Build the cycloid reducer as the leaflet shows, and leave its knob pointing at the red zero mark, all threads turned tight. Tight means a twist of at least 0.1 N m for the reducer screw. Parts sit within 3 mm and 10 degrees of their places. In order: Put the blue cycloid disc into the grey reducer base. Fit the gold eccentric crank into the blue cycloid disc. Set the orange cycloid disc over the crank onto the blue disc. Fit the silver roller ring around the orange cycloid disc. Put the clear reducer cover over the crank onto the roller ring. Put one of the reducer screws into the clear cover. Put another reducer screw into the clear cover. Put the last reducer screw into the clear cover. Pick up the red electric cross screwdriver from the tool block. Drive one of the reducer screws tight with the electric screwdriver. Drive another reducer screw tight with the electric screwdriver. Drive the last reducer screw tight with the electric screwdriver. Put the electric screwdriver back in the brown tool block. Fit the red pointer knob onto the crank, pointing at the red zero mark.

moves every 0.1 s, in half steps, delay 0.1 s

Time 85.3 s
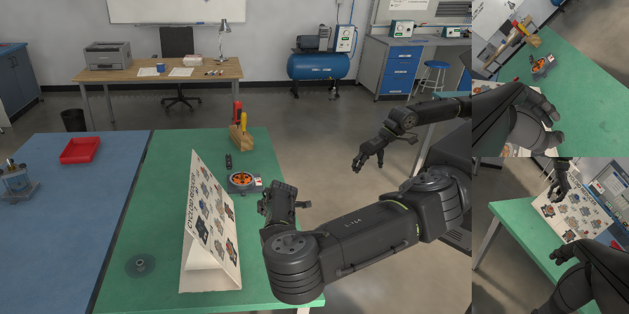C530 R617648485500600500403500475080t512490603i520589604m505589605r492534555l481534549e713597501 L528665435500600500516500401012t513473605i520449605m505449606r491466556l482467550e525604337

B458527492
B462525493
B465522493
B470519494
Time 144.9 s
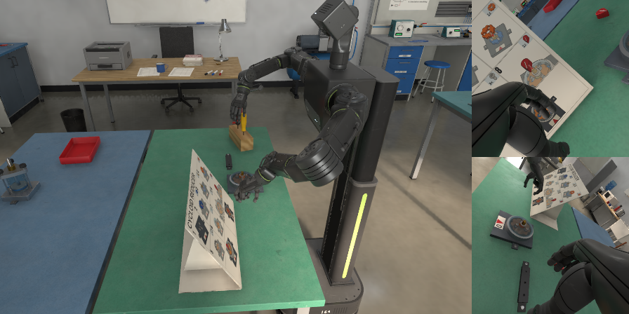C530 R505654616500600500456500410062t512502605i518577606m503577605r489577602l477578591e574597675 L510686493500600500599500490042t512488604i520433605m505433605r492466555l482467550e553604427

R496464588500550500500
R496464588500550500500
R495466589502550499500
R495468589502550499500
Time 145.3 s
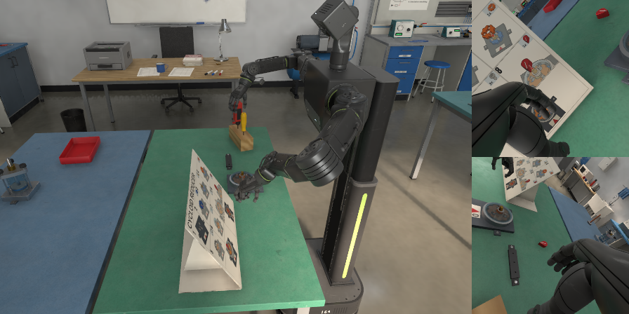C530 R503647632500600499431500428062t512502605i518577606m503577605r489577602l477578591e588601675 L510686493500600500599500490042t512488604i520433605m505433605r492466555l482467550e553604428

R493472590502550499500
R495478592501548502500
R495486589501546502500i499500500e530512495
R495494583501544502500e523510496
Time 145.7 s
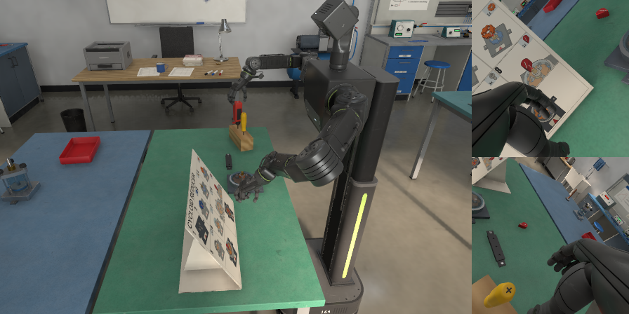C530 R502644646500600500414500449062t512502605i518577606m503577605r489577602l477578591e594602674 L510686493500600500599500490042t512488604i520433605m505433605r492466555l482467550e553604428

R496502569500538500500e516508497
R498506552502528499500e511506498
R501506531502518499500e504500499
Re504502499
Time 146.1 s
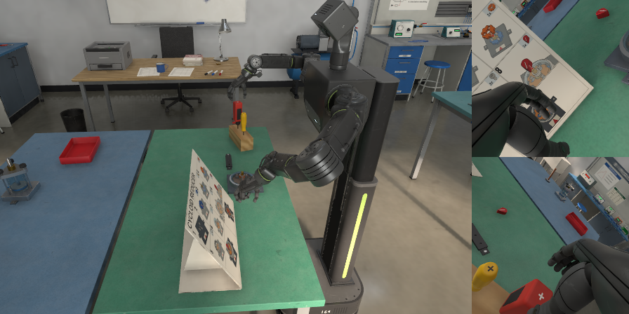C530 R501644656500600499406500465062t512502605i517577606m503577605r489577602l477578591e596603674 L510686493500600500599500490042t512488604i520433605m505433605r492466555l482467550e553604427

hold
R503498500501500502500
hold
hold
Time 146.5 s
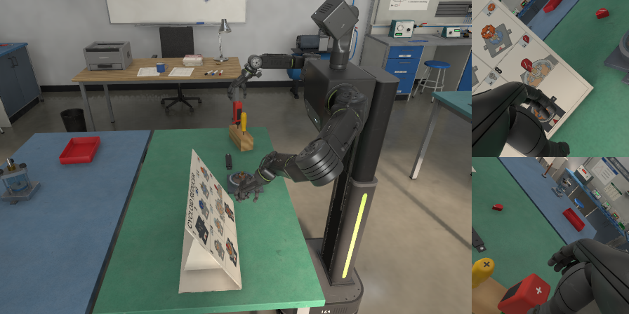C530 R501645657500600500406500467062t512502605i517577606m503577605r489577602l477578591e596604673 L510686493500600500599500490042t512488604i520433605m505433605r492466555l482467550e553604428

hold
R502516496500498500500
R502532493500496500500
R503548495
R505554496
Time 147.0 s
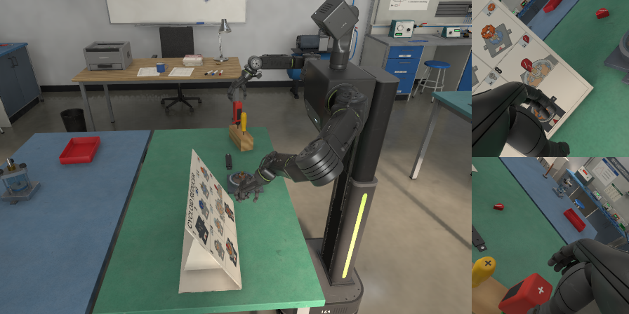C530 R501648657500600500406500466062t512502605i517577606m503577605r489577602l477578591e596603674 L510686493500600500599500490042t512488604i520433605m505433605r492466555l482467550e553604428

R503556497
R503556497
R502552499
R503546500
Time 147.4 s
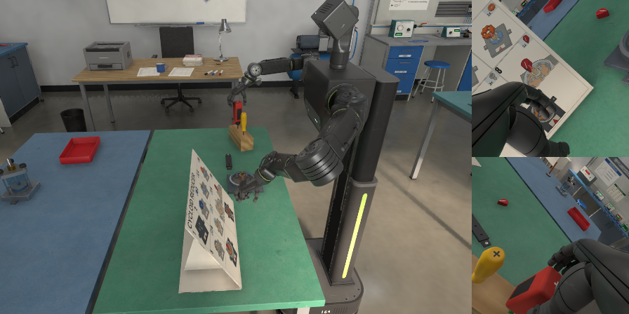C530 R501657656500600500406500465062t512502605i517577606m503577605r489577602l477578591e595603674 L510686493500600500599500490042t512488604i520433605m505433605r492466555l482467550e553604428

R504532499
hold
hold
Ri500499500m500497500r500497500l500498501
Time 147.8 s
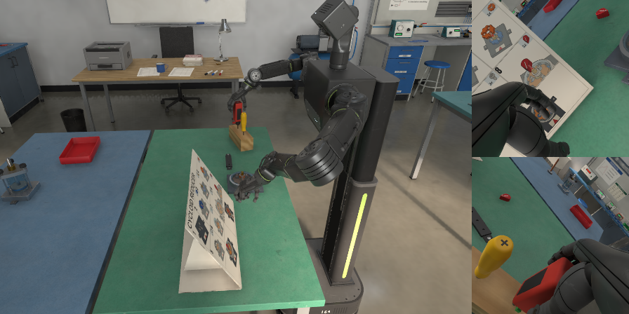C530 R501662656500600500406500465062t512502605i517577606m503577605r489577602l477578591e595603674 L510686493500600500599500490042t512488604i520433605m505433605r492466555l482467550e553604428

Rt500502500i500496500m500495500r500495500l500495501
Rr500495500
Ri500496500m500495500r500495500l500495500
Rt500502500i500496500m500495500r500495500l500495500
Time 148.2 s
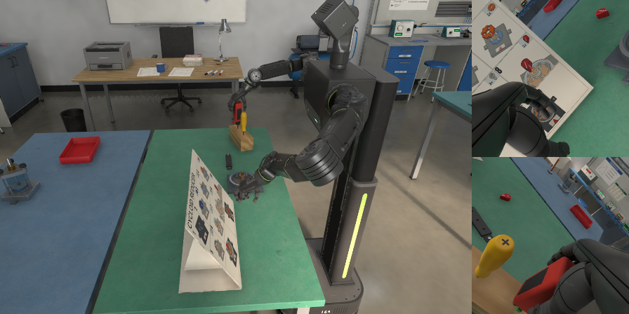C530 R502662656500600500406500465057t512503605i517573606m503572606r489572602l477573592e595603674 L510686493500600500599500490042t512488604i520433605m505433605r492466555l482467550e553604428

Rm500495500r500495500l500495500
Rt500502500i500496500m500495500r500495500l500494500
Rt500502500i500496500m500495500r500495500l500495500
Rt500502500i500496500m500494500r500495500l500495500
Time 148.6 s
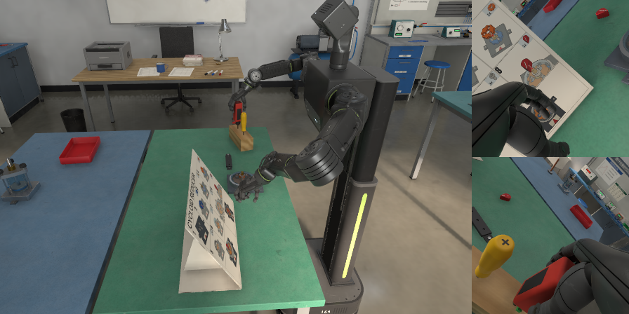C530 R502662656500600500406500465050t512505605i517569606m503566606r489566602l477566592e595603674 L510686493500600500599500490042t512488604i520433605m505433605r492466555l482467550e553604428

Rt500503500i500495500m500494500r500495500l500495500
Ri501495500m500494500r500495500l500495500
Rt500503500i501494500m500500499r500495500l500495500
Rt500499500i500494500r500495500l500495500
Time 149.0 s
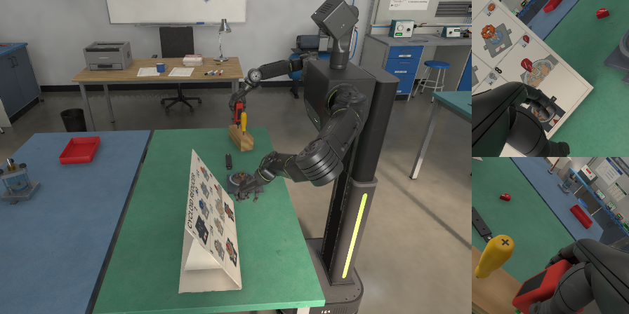C530 R501662656500600500406500465042t512508605i518563606m503560606r489561602l477560592e595603674 L510686493500600500599500490042t512488604i520433605m505433605r492466555l482467550e553604428

Ri500494500r501500500l500495500
Rt500500499i500499499m500499500r500499500l500499500
Rt501514498i500494498m500496499r500498499
Rt502526495i499487496m500493498r500496499
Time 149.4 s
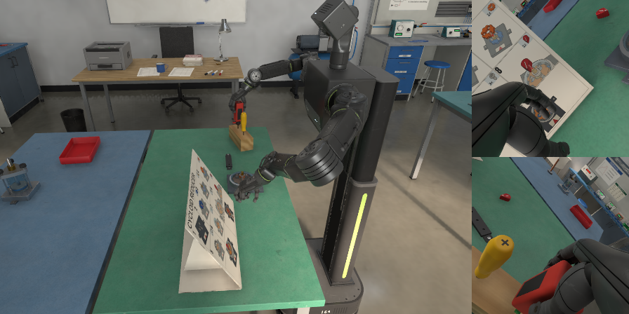C530 R501662656500600500406500465039t513508604i518560605m503561605r489560602l477556592e595603674 L510686493500600500599500490042t512488604i520433605m505433605r492466555l482467550e553604428

Rt503533492i499482495m500491498r501495499
R502498499
Rt502533492i500479494m501489498l500497500
Rt502533491m501489497r500495499
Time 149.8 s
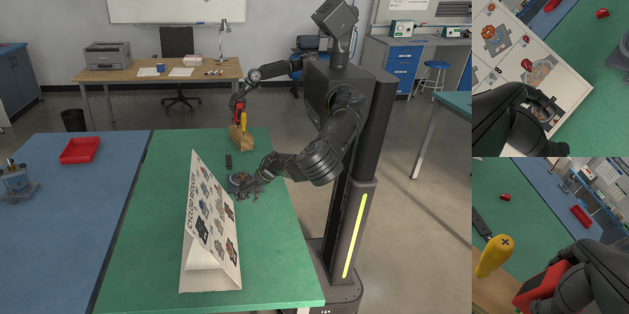C530 R501662656500600500406500465036t514510604i518559605m503559605r490559602l477556592e595603674 L510686493500600500599500490042t512488604i520433605m505433605r492466555l482467550e553604428

Rt501533491
Rm500490497r500495499
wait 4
R503498497
hold
hold
hold
R503476497e507506499
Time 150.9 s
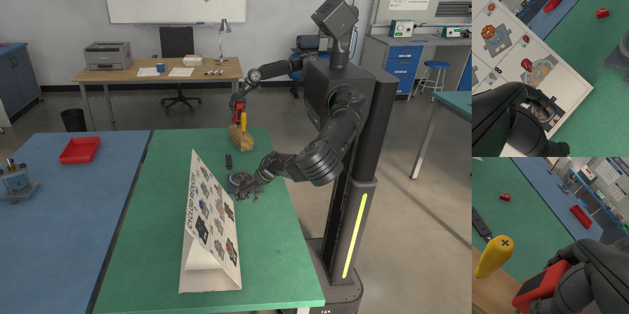C530 R501662656500600500406500465036t513510605i519558605m503559605r489559602l477554592e595602674 L510686493500600500599500490042t512488604i520433605m505433605r492466555l482467550e553604428

R503450497e509510498
R503420497
R503404497
R502398493500498500500
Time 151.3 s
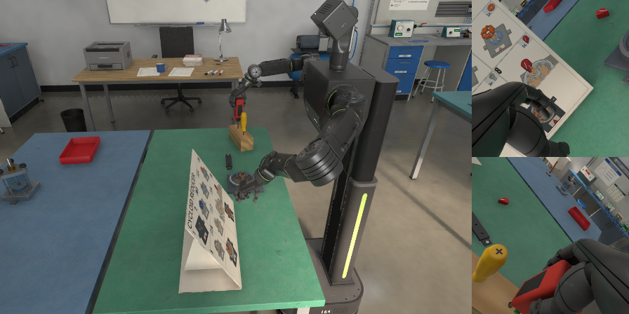C530 R502653656500600500406500465036t513510605i519558606m503559605r489559602l477554592e596604673 L510686493500600500599500490042t512488604i520433605m505433605r492466555l482467550e553604427

R496400483500494500500
R487416451500486500500
R478436416500476500500
R479456386500470500500
